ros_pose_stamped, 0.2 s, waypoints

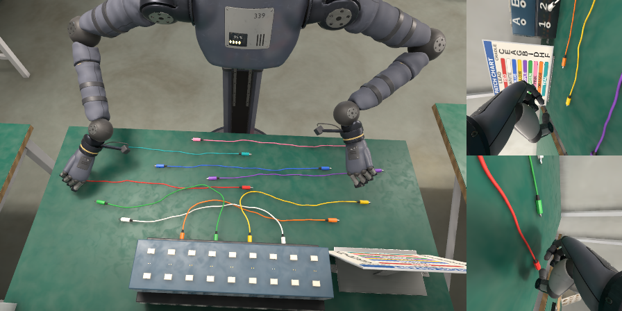R 375 -575 821, -1 -70 -72, 100 -1 -1, 10, tips 18 29 106, 18 65 108, 7 43 74, -10 41 66, -21 39 60. L 386 389 909, 20 66 -72, -96 28 0, 9, tips 18 -30 106, 17 -65 108, 7 -43 74, -10 -41 66, -21 -39 60. Base. Camera 791 -37 1760, -49 1 -87, -2 100 2
right_pose: {position: {x: 0.3749, y: -0.5754, z: 0.8211}, orientation: {x: 0.657, y: 0.654, z: -0.269, w: 0.262}}
right_gripper: {position: 0.0101}
right_thumb: {thumb_x: 0.0176, thumb_y: 0.0290, thumb_z: 0.1060}
right_index: {index_x: 0.0178, index_y: 0.0648, index_z: 0.1078}
right_middle: {middle_x: 0.0065, middle_y: 0.0435, middle_z: 0.0740}
right_ring: {ring_x: -0.0097, ring_y: 0.0406, ring_z: 0.0664}
right_little: {little_x: -0.0214, little_y: 0.0387, little_z: 0.0599}
left_pose: {position: {x: 0.3861, y: 0.3889, z: 0.9089}, orientation: {x: -0.555, y: 0.743, z: 0.224, w: 0.300}}
left_gripper: {position: 0.0094}
left_thumb: {thumb_x: 0.0180, thumb_y: -0.0296, thumb_z: 0.1064}
left_index: {index_x: 0.0174, index_y: -0.0648, index_z: 0.1082}
left_middle: {middle_x: 0.0067, middle_y: -0.0432, middle_z: 0.0737}
left_ring: {ring_x: -0.0098, ring_y: -0.0407, ring_z: 0.0660}
left_little: {little_x: -0.0211, little_y: -0.0389, little_z: 0.0596}
base: {forward: 0.0000, left: 0.0000, turn_left: 0.000}

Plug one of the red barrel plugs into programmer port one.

right_pose: {position: {x: 0.3750, y: -0.5754, z: 0.8059}, orientation: {x: 0.658, y: 0.654, z: -0.267, w: 0.262}}
right_gripper: {position: 0.0105}
right_thumb: {thumb_x: 0.0178, thumb_y: 0.0291, thumb_z: 0.1059}
right_index: {index_x: 0.0178, index_y: 0.0648, index_z: 0.1077}
right_middle: {middle_x: 0.0065, middle_y: 0.0435, middle_z: 0.0741}
right_little: {little_x: -0.0212, little_y: 0.0387, little_z: 0.0599}
left_pose: {position: {x: 0.3862, y: 0.3891, z: 0.9088}, orientation: {x: -0.555, y: 0.743, z: 0.224, w: 0.300}}
left_thumb: {thumb_x: 0.0185, thumb_y: -0.0300, thumb_z: 0.1067}
left_index: {index_x: 0.0171, index_y: -0.0638, index_z: 0.1081}
left_middle: {middle_x: 0.0067, middle_y: -0.0432, middle_z: 0.0738}
left_little: {little_x: -0.0208, little_y: -0.0389, little_z: 0.0597}
base: {forward: -0.0001, left: 0.0000, turn_left: 0.000}
